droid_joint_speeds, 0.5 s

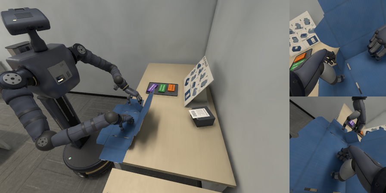R joints 44 23 -56 83 72 -65 -47, 525 -24 18, 6 1 -100, 6 100 1, 52, tips 15 12 124, 21 80 125, 4 80 125, -12 81 122, -28 83 109. L joints 26 42 -46 117 17 -70 67, 519 160 58, 11 -22 -97, -99 -14 -8, 52, tips 15 -14 124, 20 -81 125, 4 -81 125, -12 -81 122, -27 -83 109. Torso joints 662. Base. Camera 879 -510 721, -29 73 -62, 94 33 -6

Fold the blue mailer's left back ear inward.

[0.00, 0.00, 0.00, 0.00, 0.00, 0.00, 0.01, 0.47, 0.000, 0.002, 0.000, -0.002, 0.002, 0.000, 0.000, 0.000, 0.000, 0.000, 0.000, 0.000, 0.000, 0.000, 0.000, 0.00, -0.44, -0.20, -0.28, -0.67, 0.04, 0.16, 0.46, 0.000, 0.000, 0.000, 0.000, 0.000, 0.000, 0.000, 0.000, 0.000, 0.000, 0.000, 0.000, 0.000, 0.000, 0.000, 0.000, 0.000, 0.000, 0.000]
